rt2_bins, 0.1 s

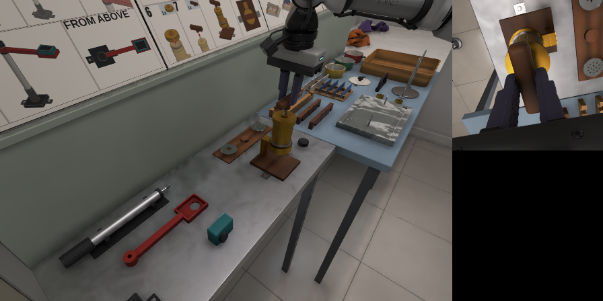R 747 -188 220, 2 1 -100, 98 -19 2, 19. Camera 600 351 501, 40 -66 -63, -86 -50 -2

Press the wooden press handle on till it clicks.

0 128 128 128 128 128 128 153
